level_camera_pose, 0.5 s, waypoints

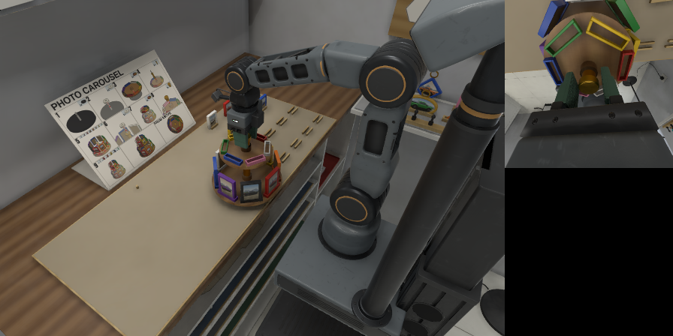R -23 573 722, 0 100 -1, 49 1 87, 39. Base. Camera 770, -1 69 72, 100 1 0
R494643430500600499549501587039 B500500500

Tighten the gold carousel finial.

R494643430500600500447500585039
